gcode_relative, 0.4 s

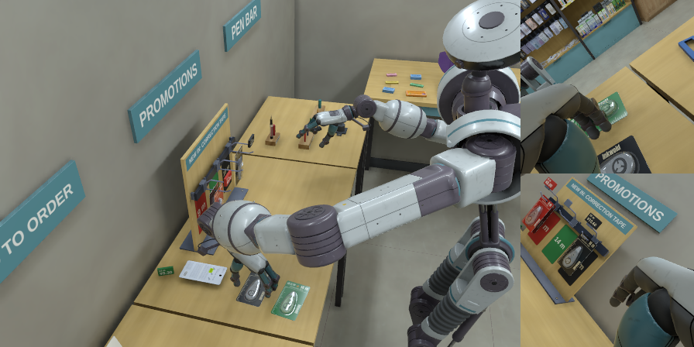R 582 -373 171, 55 11 -83, 72 45 53, 66, tips 22 -1 153, 21 116 155, 8 55 93. L 615 341 41, -1 -1 -100, 100 -7 -1, 87, tips 22 -4 153, 34 -112 155, 9 -112 155. Base. Camera 247 1332 1183, 26 -79 -56, -96 -29 -4

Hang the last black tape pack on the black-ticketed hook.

T1 G91 G1 X0.0 Y0.0 Z0.0 A0.0 B0.0 C0.0 S66.1
T2 G91 G1 X-0.2 Y-0.2 Z-5.2 A0.0 B0.0 C0.0 S72.2
T2 M100 (thumb) 0.1 -4.6 0.0
T2 M100 (index) -0.1 6.8 0.0
T2 M100 (middle) -0.1 6.8 0.0
